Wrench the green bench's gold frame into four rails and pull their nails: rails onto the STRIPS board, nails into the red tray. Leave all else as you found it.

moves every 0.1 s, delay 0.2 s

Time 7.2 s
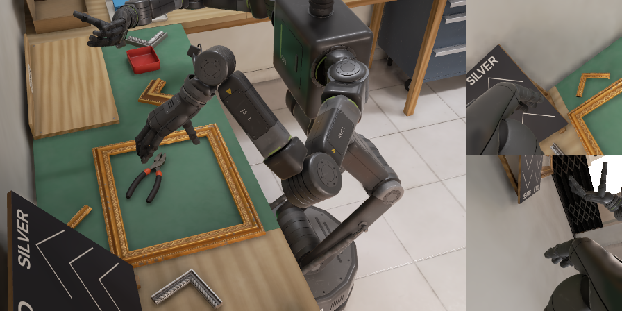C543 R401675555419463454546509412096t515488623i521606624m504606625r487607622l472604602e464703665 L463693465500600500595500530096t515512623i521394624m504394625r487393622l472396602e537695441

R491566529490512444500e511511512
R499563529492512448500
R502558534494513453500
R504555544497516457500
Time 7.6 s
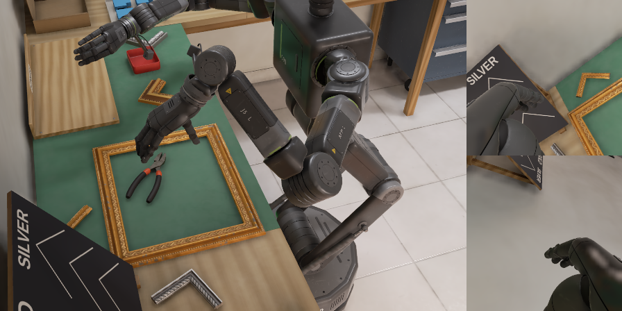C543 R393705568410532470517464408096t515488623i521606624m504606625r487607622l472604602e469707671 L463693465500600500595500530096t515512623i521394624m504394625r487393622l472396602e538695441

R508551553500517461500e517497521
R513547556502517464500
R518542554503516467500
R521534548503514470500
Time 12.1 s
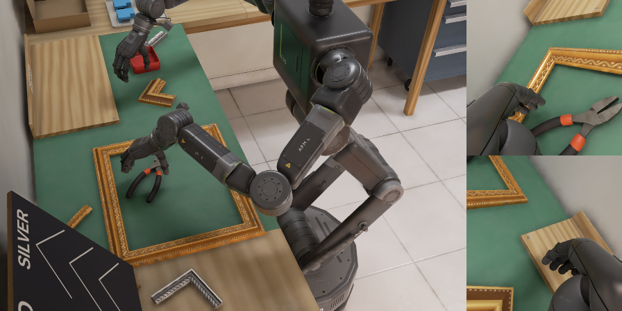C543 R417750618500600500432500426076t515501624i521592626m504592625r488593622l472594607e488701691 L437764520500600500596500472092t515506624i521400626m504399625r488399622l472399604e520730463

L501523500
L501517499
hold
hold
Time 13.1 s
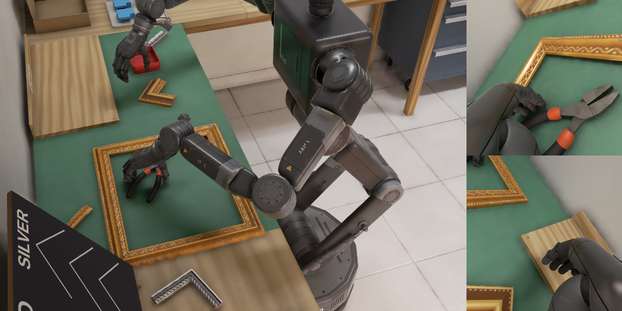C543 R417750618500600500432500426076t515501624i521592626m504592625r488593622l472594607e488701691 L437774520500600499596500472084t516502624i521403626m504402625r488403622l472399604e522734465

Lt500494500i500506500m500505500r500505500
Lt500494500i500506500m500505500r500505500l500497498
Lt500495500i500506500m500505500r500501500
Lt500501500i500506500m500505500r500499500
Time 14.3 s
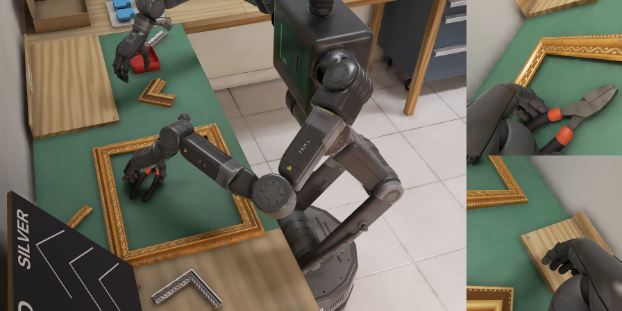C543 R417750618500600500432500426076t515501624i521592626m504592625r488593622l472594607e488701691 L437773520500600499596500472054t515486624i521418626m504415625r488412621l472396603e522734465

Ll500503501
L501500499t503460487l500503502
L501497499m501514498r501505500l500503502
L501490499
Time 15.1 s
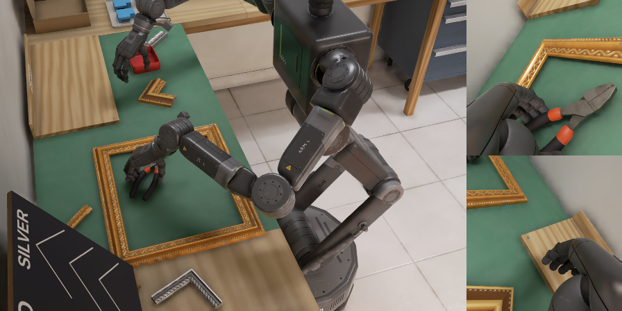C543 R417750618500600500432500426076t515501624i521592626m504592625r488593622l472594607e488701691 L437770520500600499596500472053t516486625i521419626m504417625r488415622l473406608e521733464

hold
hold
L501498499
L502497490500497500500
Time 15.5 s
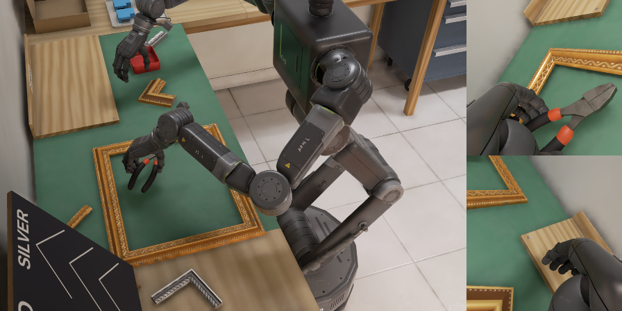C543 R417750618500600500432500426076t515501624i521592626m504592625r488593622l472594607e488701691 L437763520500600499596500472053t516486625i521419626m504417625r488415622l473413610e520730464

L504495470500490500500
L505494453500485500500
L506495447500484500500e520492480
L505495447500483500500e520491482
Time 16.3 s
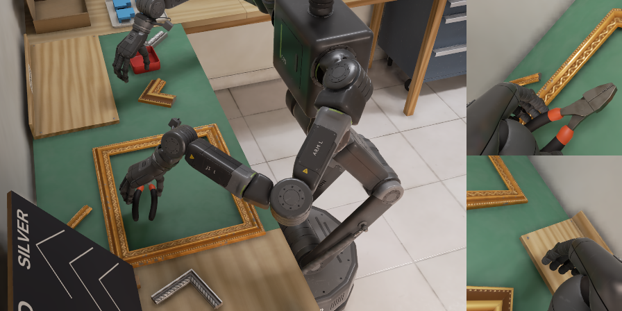C543 R417750618500600500432500426076t515501624i521593626m504592625r488593622l472594607e488701691 L439761491500600500600500505053t516486625i521419626m504417625r488415622l473412610e530727454

L502523492
L501522498
L501517501
L501510501
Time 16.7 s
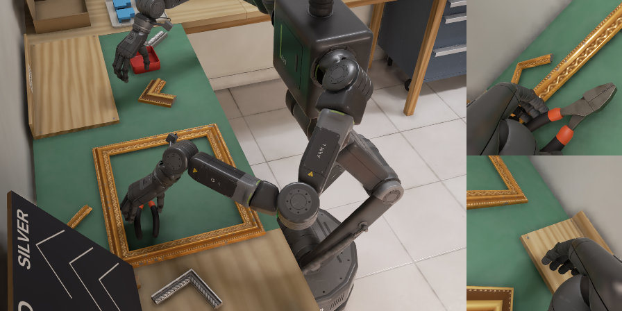C543 R417750618500600500432500426076t515501624i521593626m504592625r488593622l472594607e488701691 L439769484500600499599500513053t516486625i521419626m504417625r488415622l473412610e534728452

hold
L501499500500500501500t501459487l499499500
hold
hold
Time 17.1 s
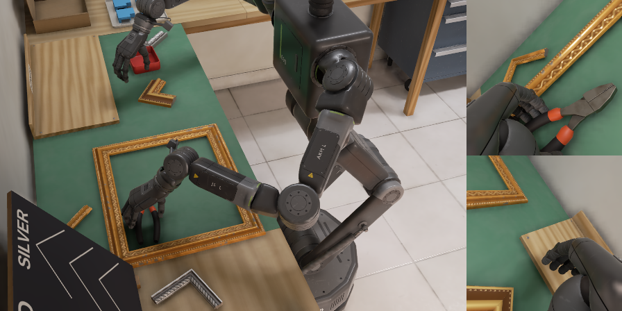C543 R417750618500600500432500426076t515501624i521593626m504592625r488593622l472594607e488701691 L439773484500600499599500513053t516486625i521419626m504417625r488415622l473412610e535731453

R496503473500505500500 L501500499t500476496i499515498m500508499r500503500
R491507446500510500500 L501499499t500498500i500501500m500501500r500501500l501501500
R488509431500512500500 L501493499t500501500i500499500m500499500r500499500l501500500
R487508432500512501500 L501484499t501501500i500498500m500498500r500498500l500498499
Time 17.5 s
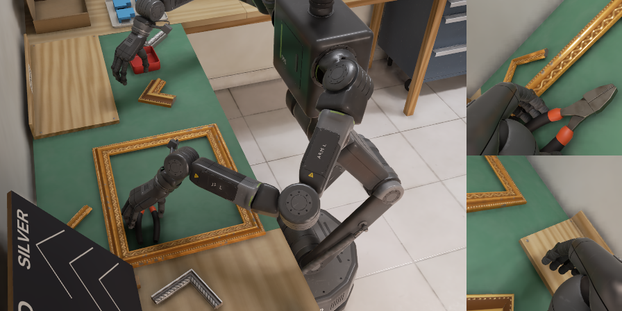C543 R416751611500600500429500430076t515501624i521593626m504592625r488593622l472594607e486702689 L439773484500600499599501513054t515486625i521419626m504417626r488415622l472412609e535731453

R488508433500512501500 L504473499500501500500t500501500i500498500m500498500r500497500l500497499
R489508435500512501500 L511470498500504500500t500504500i500496500m500496500r500496500l500496499
R489508436500512501500e472513440 L527478494500517500500t500509500i500491500m500491500r500491500l500492497
R489508435500512501500e476509436 L544490490500530500500t500511500i500490500m500490500r500489500l499488495
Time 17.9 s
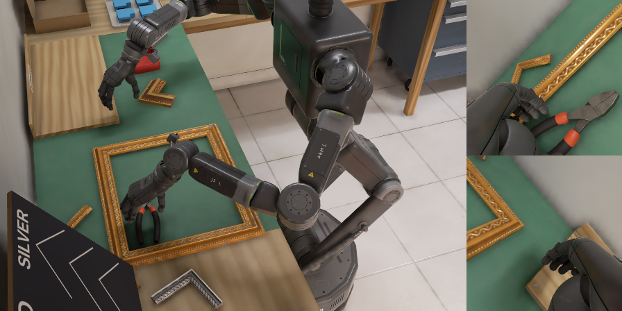C543 R410756583501600500418501443076t515501624i521593626m504592625r488593622l472594607e469712669 L440766484500600499599500512058t516489625i521417626m504414626r488412622l473412609e535729452

R489508435500512501500e481508433 L555498487500536500500t500507500i500494500m500494500r500494500l499492497
R489509434500512501500e487508429 L559499487501538500500i500499500m500499500r500499500l499497499
R488509435500512500500e492503426 L558500488501538499500m500503500r500503500l500501501
R488508439500511500500 L558500488500538499500r500504500l500502501
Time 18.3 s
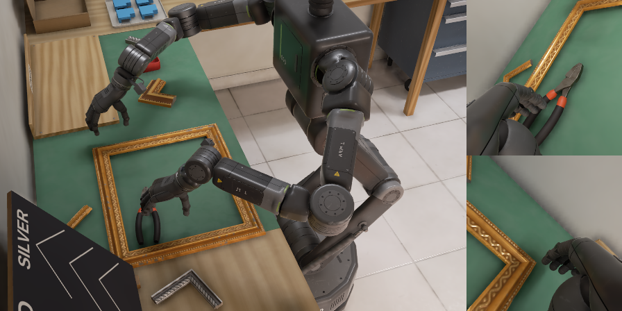C543 R404759556500600500409500458076t515501624i521593626m504592625r488593622l472594607e459716643 L458762479499600499596500470078t515499625i521407626m504405626r488402622l472400605e550721443

R493505463500507501500 L557500489500538499500t500499500r500504500l500503501
R498502488 L557499489501538500500l500503501
L558499490501539500500l500503502
L554499490501536500500
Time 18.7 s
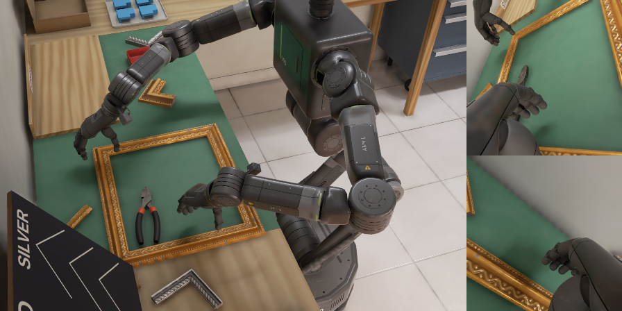C543 R400763535500600501404501471076t515501624i521593626m504592625r488593622l472594607e457717616 L482762473499600499566500425077t515499625i521407626m504408626r488407622l472403606e569710437

L534500494501523499500
L513500497
L502500500500502499500
hold
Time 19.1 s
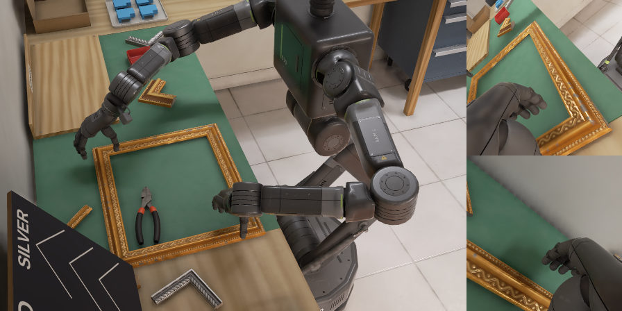C543 R400763536500600500404500470076t515501624i521593626m504592625r488593622l472594607e457717616 L500762470499600500530501405076t515499625i521407626m504408626r488407622l472406607e579702437

hold
L501499501
R501498502 L501500501
R500498503 L501500502
hold
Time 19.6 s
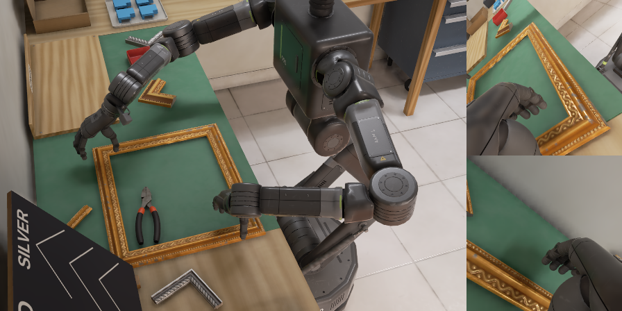C543 R400763536500600500404500470076t515501624i521593626m504592625r488593622l472594607e457717616 L500762470499600500530501405076t515499625i521407626m504408626r488407622l472406607e579702437

hold
L501499501
hold
R501504501t500506500i500496500m500495500r500495500l500496502 L501504502t500497500i500503500m500504500r500504500l500510502
R500513502499500500500 L500513503499500499500
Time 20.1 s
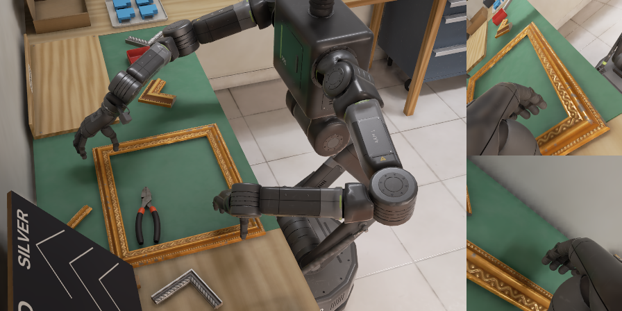C543 R400762536500600500404500470076t515501624i521593626m504592625r488593622l472594607e457717616 L500763470499600500530501405076t515499625i521407626m504408626r488407622l472406607e579702437

R499520502t500506500i500496500m500495500r500495500l500496501 L499519503t500497500i500503500m500505500r500504500l500508501
R499521502t500505500i500495500m500495500r500495500l500494501 L499519502t499497500i500503500m500505500r500504500l500506500
R500518501t500505500m500495500r500495500l500494500 L500517502t499497500i500503500m500505500r500504500l500505500
R501514501t500505500i500495500m500495500r500495500l500495500 L501514501t500497500i500503500m500505500r500504500l500505500
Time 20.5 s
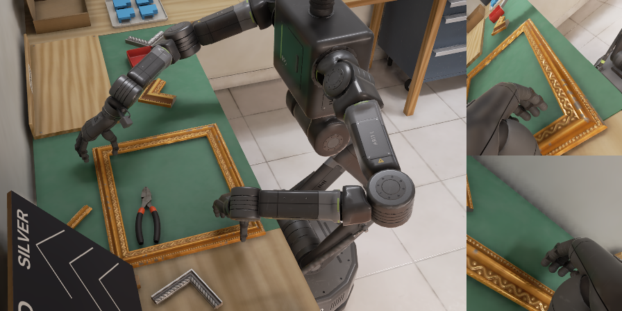C543 R400767536500600500404500470066t515507624i521589625m504587625r488588622l472590609e458719616 L500768471500600500530500405070t516496625i521410626m504412626r488411622l472416609e578705437

R501510501t500504500i500495500m500495500r500495500l500496500 L501509501t500497500i500503500m500505500r500505500l500505500
Rt500504500i500495500m500495500r500495500l500495500 Lt500497500i500504500m500505500r500505500l500505500
Rt500504500i500495500m500495500r500495500l500495500 L501503501t500496500i500504500m500505500r500505500l500505500
Rt500504500i500495500m500495500r500495500l500496500 L501503500i500504500m500505500r500505500l500505500
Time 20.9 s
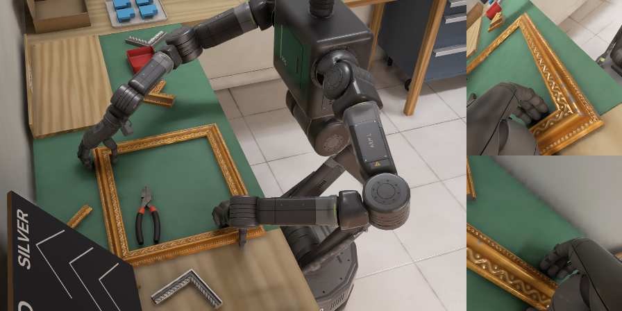C543 R399773536500600499405499470055t515512624i521582625m504581625r488582622l472582609e459722615 L499773471500600500530500405062t515492625i521414626m504418625r488417622l472423609e577707437

Rt500505500i500495500m500495500r500495500l500495500 Lt500496500i500504500m500505500r500505500l500505500
Ri500495500m500495500r500495500l500495500 Lm500505500r500506500l500505500
Rt500505500i500495500m499500500r500495500l500495500 Lt500495500m500505500r500506500l500505500
R501502502t500505500i500494500m500501500r500501500l500495500 L501502500t500495500m500505500r500506500l500505500
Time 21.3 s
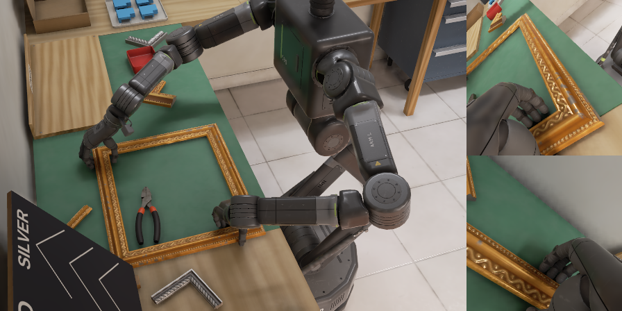C543 R400773536500600499405499470048t515514624i521578626m504576625r488575622l472576609e459722615 L499773471500600500530500405057t515491625i521416626m504422625r488423622l472429609e577707437

R501501502t500501500i500494500l500495500 L501501500t500495500m500505500r500501499l500505500
R500500502i500494500l500495500 L501500500t500494500m500505500l501505500
Rt501520497i500489498m500494499r500497499l500501500 Lt500494500i500505500m500501500l501505500
Rt503541487i499480494m500489497r500495499 Lt500499500l500505500
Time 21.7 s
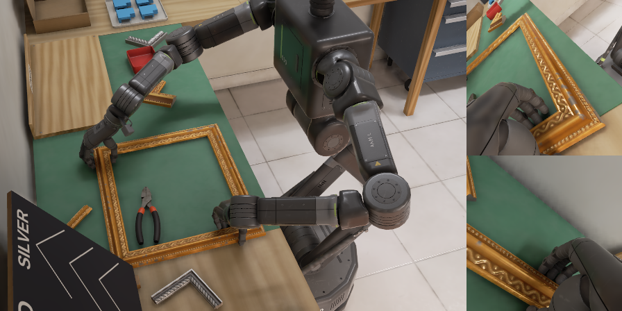C543 R400773536500600499405499470044t515515625i521574626m504575625r488575622l472569609e459722615 L500773471500600500530500405051t515488625i521417626m504427625r488428622l472436609e577707437

Rt506554476i499472489m500486495r500493499 Li500505500l500505500
Rt506551476i499471489 Li500505500r500500501l500505500
Rt506552476i500468489m501483495r501493499l500498500 Li500505500l500505500
Li500506500
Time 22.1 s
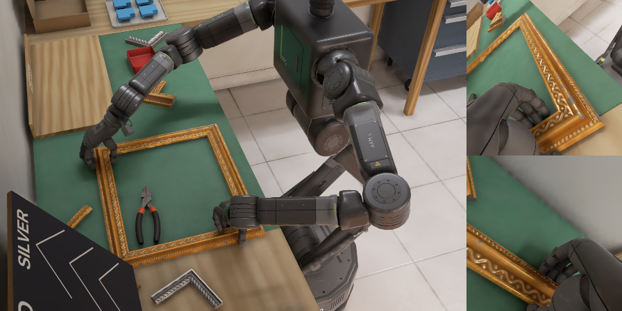C543 R400773536500600499405499470040t515519624i520573626m504573625r487573621l472570609e459722615 L500773471500600500530500405047t515486625i521420626m504427626r488427621l472442609e577707437

Li500506500r500500499
Li500507500
Li500507500
Li500507500
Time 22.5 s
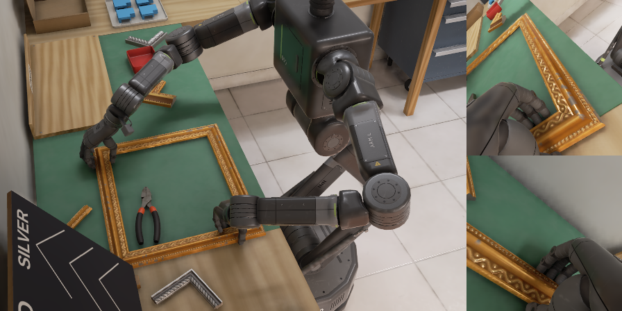C543 R400773536500600500405500470039t517519624i524573626m505573625r488573621l472568609e459722615 L499773471500600500530500405046t515487625i521424626m504427626r488427622l472447609e577707437

Li500508499
Li500509499
Lt501487498i499509498m500503499l500489500
Lt503466492i499519495m500509498r500503500l500486500
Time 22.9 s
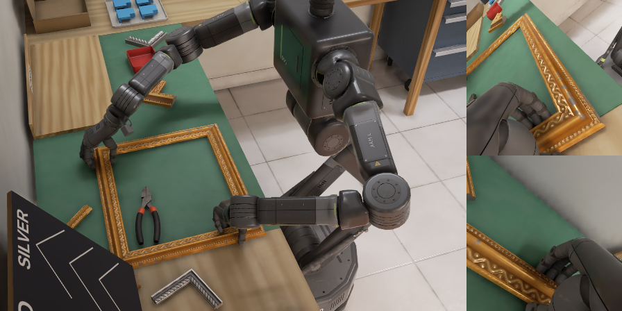C543 R400773536500600500404500471039t517519625i524572626m505573625r488573621l472568609e459722615 L499773471500600500530500405044t515487625i522428626m504427626r488427621l472447609e577707437

Lt505449480i499528489m500514495r500505499
Lt506446476i499532487m500516494r500506499
Lt506446476i498534487m501518494r500507499l501500500
Lt506446475l500502500
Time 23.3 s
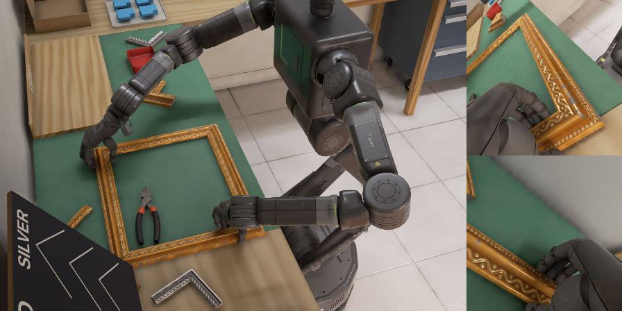C543 R400773536500600500404500471039t517519625i524572626m505573625r488573621l472568609e459722615 L499773471500600500530500405039t515483624i523429626m504428625r488428621l472434609e577707437

Lm500517494
hold
hold
R501495501499499500500 L501495501499499500500
R501491501498499501500 L501489501497499501500
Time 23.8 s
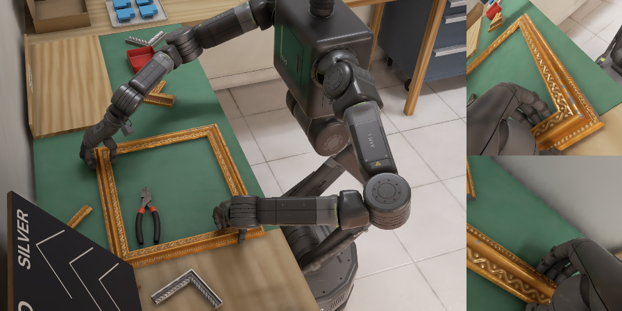C543 R400773536500600500404500471039t517519625i524572626m505573625r488573621l472568609e459722615 L500773471500600500530500405039t515483624i524429626m503428625r487429621l472435609e577707437

R500486502497500501500 L500485502
R500486503497500501500 L500484503497500501500
R499489506 L499487507
R498493510498500500500e498495510 L498492511
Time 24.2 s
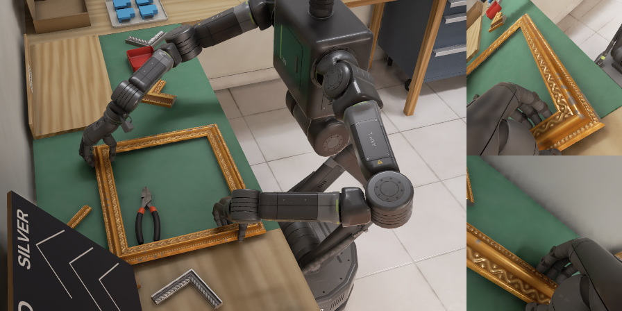C543 R399770536499600497405498470039t517518625i524572626m505573625r488573621l472568609e459722617 L500770471499600498530498405039t514483624i524429626m503428625r487428621l472435609e578705437

R497495514 L496497514
R496497515 L496498515
R496499515500499499500t504552475i495468488r500493498 L496499515i496535486r501507498
R497499514 L497499514
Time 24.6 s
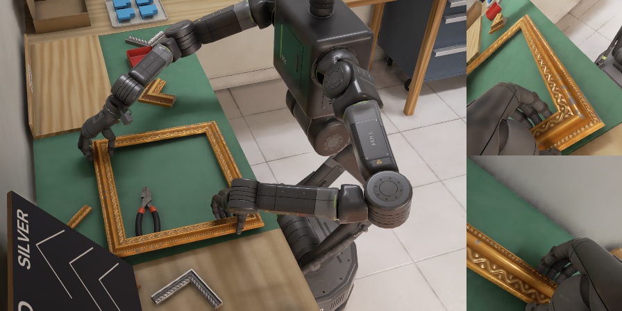C543 R398768541498600495404497471039t517518625i525572626m505573625r488573621l472568609e458720621 L498767475499600496530497405039t514483624i524429626m503428625r487428621l472435609e577705437

R498501510 L498501510
R499503506i504470490r501494499 L500504506
R499504503501501500500 L501507502
R500504502 L501507501501499500500
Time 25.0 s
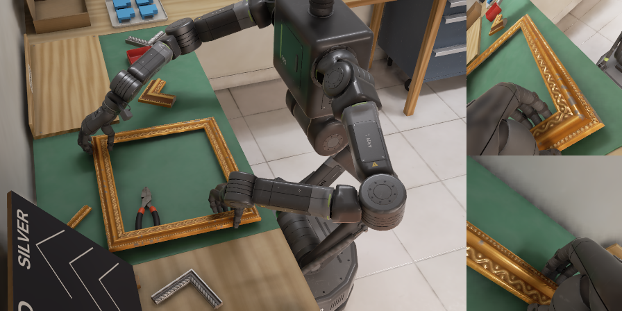C543 R397769545498600495405497469039t514518624i515572625m503573625r488571621l472568609e458721626 L497768480498600496530497405039t514483624i523429626m503428626r487429621l472435609e575708437

Ri501469488
R501500502500501499500 L501500501
hold
hold
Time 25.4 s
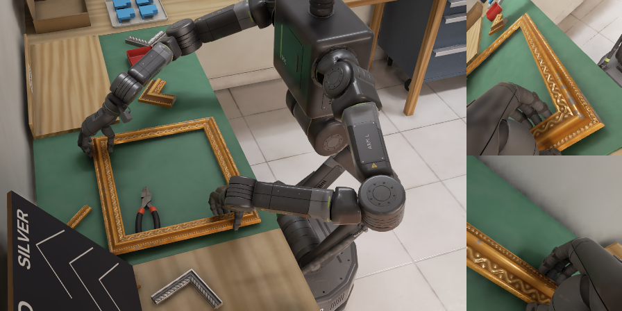C543 R397770545498600497405497470039t516519624i522573626m505573626r489572621l472568609e458721625 L497770480498600497530498405039t514483624i523429626m503428625r487429621l472435609e575709438

hold
R501503500 L501504501
R501506500501500499500 L501507501500500499500
R501509501 L501510500501500499500
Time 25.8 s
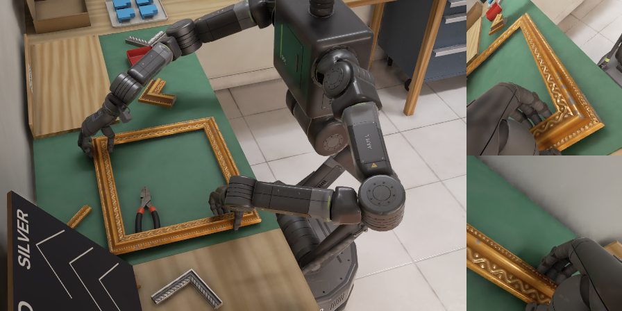C543 R397770545498600497404497471039t517518625i523572626m505573625r489572621l472568609e458721625 L497770480498600497530498405039t514483624i523429626m503428625r487429621l472435609e575709438

R501512501501499498500 L500513500
R501515501 L500516500501500498500i497533487m501516494r501506499
R501518500502500498500 L500518500
R499515499 L498516500
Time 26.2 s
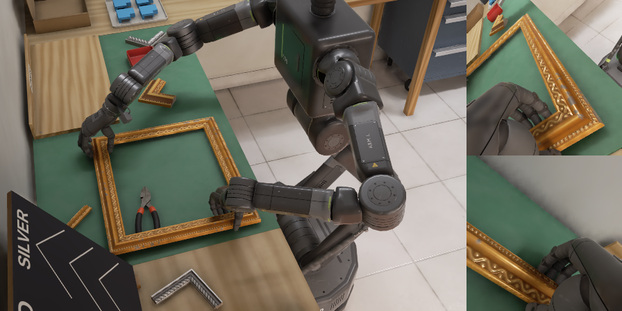C543 R397771545498600497405497470039t517519624i523572625m505573625r489572621l472568609e458721624 L497771480498600498530499405039t514483624i523430626m503429625r487429621l472435609e575709438

R499513500501500498500t505553475i497470490r499495499 L499514500501499499500
hold
hold
hold
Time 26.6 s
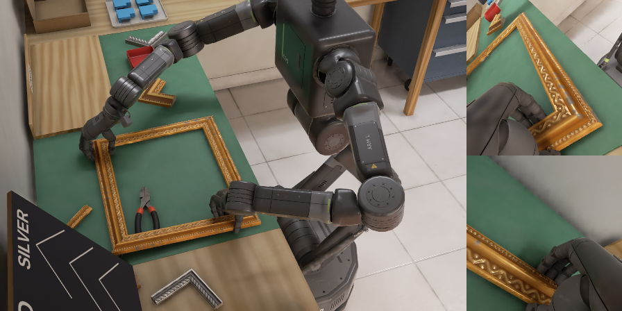C543 R397773545500600499405499470039t516518624i523572625m505573625r489572621l472568609e459722622 L497773480498600499530499405038t513483624i516431625m503430625r488429621l472435609e574711438

hold
hold
R499510501 L499508500
R499506501 L499503500500499498500
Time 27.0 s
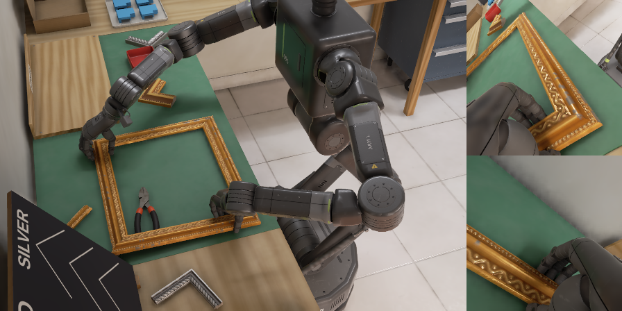C543 R397773545499600499405499470039t516518624i523572626m505573625r488572620l472568609e459722622 L497773480498600499530500404038t513483624i516431625m503430625r488429621l472435609e574711438

R499503501 L499498499
R500500501 L500494498499499499500
L501493495
L503494491501499500500
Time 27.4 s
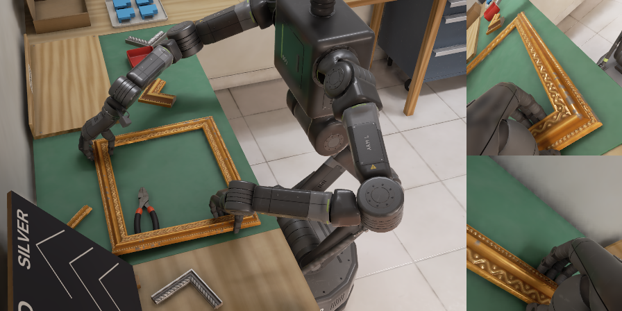C543 R397773545500600500405500470039t516518624i523572626m505573625r488572620l472568609e459722622 L497773479499600498529498404038t513483624i516430625m503429625r488429621l472435609e574711438

R501500502 L505497487502499500500
L505499486502499500500
L505499486502499500500
L505499486t503449476r500507499l501502500
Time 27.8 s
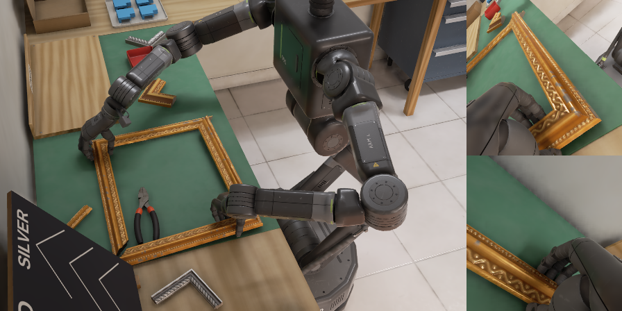C543 R397773545500600500405500470039t516519624i523572626m505573626r488572621l472568609e459722623 L498772475500600498530498405036t516482624i515430625m503430625r488429621l472436609e576708438

L504500487501499499500l501504499
L503501491
R500500501 L501503495
L500503498
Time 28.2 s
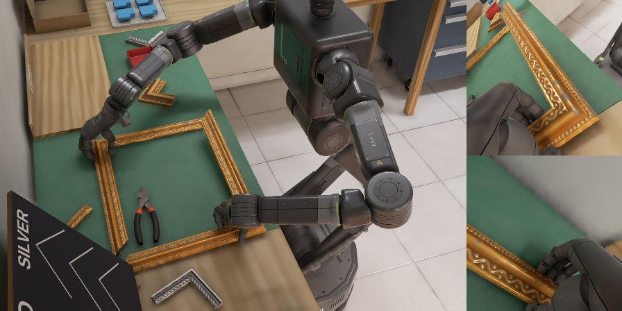C543 R397773545500600500405500470039t516519624i523572626m505573626r488572621l472568609e459722623 L500772469500600499529499404034t515480624i515431625m503431625r487429622l472433609e578706437

hold
Lm501514495r501508498l501505499
hold
hold
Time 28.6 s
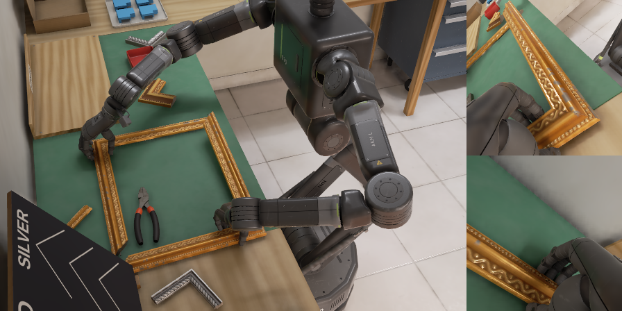C543 R397773545500600500405500470039t516518624i523572626m505573625r488572621l472568609e459722623 L500773469500600499529499404034t514480624i515431625m503431625r487429622l472433609e578706437

hold
R500500501500500500500t502529492i498484496m500492498r500497500 Lt502472492i503517495m501507498r500504499l500502500
R500499501t500499500i500499500m500499500r500499500 L500498501t501500500i500501500m500501500r500501500l500501500
R500495501i501501500m500501500r500501500l500501500 L500494501501499500500t500501500i499499500m500499500r500499500l500499500
R501489501t500499500i501502500m500502500r500502500l500502500 L500488501t500500499i499498500m500498500r500498500l500497500
R502478501t500500499i500502500m500502500r500503500l500503500 L499477501t500500499i499498500m500498500r500497500l500496500
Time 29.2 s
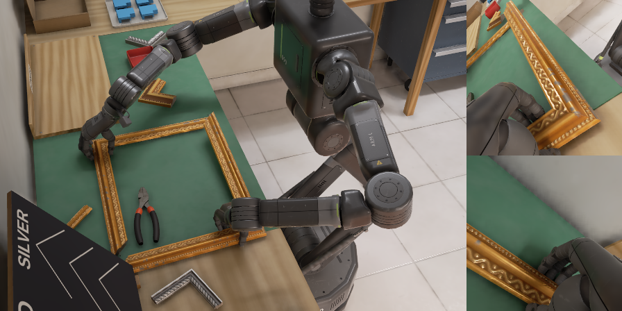C543 R397773545500600500405500470041t516517625i522573626m505573626r488572621l472568609e459722623 L500773468500600499530499405037t514482624i516431625m504430625r488428622l473433609e578706437

R506471501t500499500i500503500m500503500r500504500l500504500e495487505 L495470500t500501500i499498500m500497500r500497500l500497500
R522474500t499494500i499507500m500508500r500509501l500511500e496491510 L478474493t501504500i502493499m500493499r500492500l500490500e482505499
R540485498t499491500i499511500m499512500r500514501l500516500e500500513 L460487487500499500500t501507500i503488499m500487500r500488500l500487500
R554494497t499489500i499514500m499515500r500517500l501514500e503507513 L445495482t501511500i502485500m501484500r500485500l500486500
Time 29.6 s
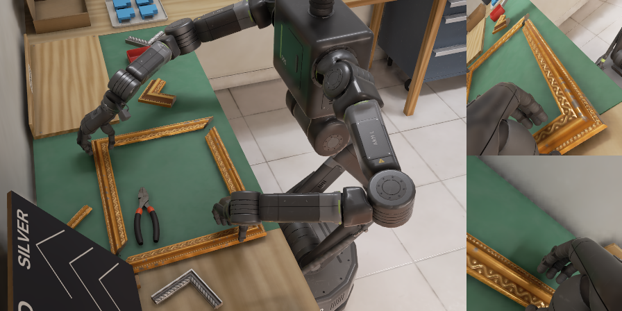C543 R398766545500600500405500470045t516515624i523576626m505576626r488575621l472571609e457719624 L499765468500600500530500405042t514485624i515428626m503427625r488425622l473429609e578704437

R561498496500499500500t500490500i499512500m499512500r499513500l501510498e504509510 L440499480500499499500t500511500i503486500m501485500r500486500l500488499
R565501496t500494500i499506499m500506499r499506500l501505499e505511506 L438500479499499500500i503492500m501492500r500493500
R566500496m500500499r499500500l500504498e505512500 L443500481499499500500m500498500r500499499l500494499
R566500497r500498500e505512494 L465500489t500500501
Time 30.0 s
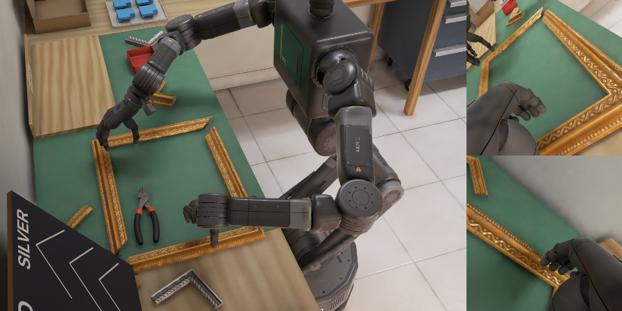C543 R418762544499600500405499470073t515504624i522591626m504592626r488594622l472590609e458720629 L479762461500600501531501405071t515496624i518411625m504409625r488408622l473412609e559714439

R566500496500499499500m500499500e505513489 L487500497r500501500
R567500495l500500501e506514484
R567500495e507514478
R566500496e509515473
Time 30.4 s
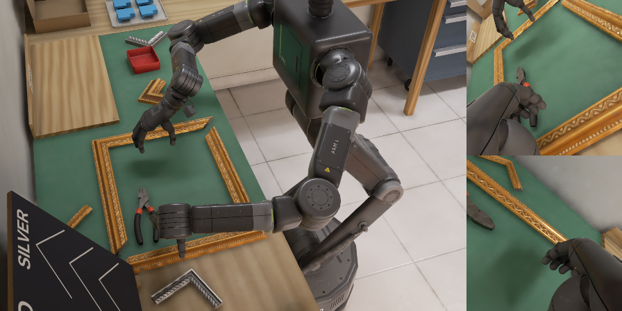C543 R445762541499600499405499469077t515501624i521593625m504593625r487594622l472593607e460725628 L462763456501600501532500405076t515499624i520408625m504407625r488407621l473407608e542717444

R565501496l500501500e509514469
R565500496500499499500e505502462
R561500496e501490459
R539499498e500489471
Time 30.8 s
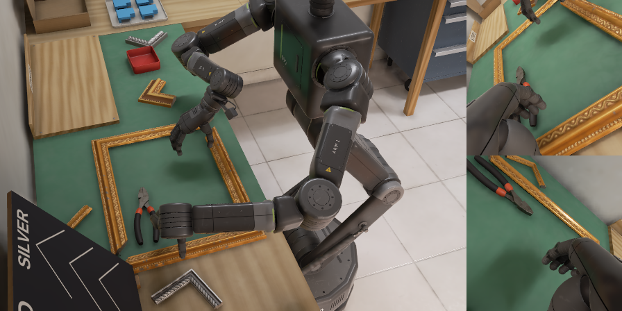C543 R472762539500600499405499469077t515501624i521593625m504593625r487594622l472593608e463731618 L463763456500600500532500405076t515498625i521408625m504407625r488407622l473408608e542717444

Re500494488
R502500502
hold
hold
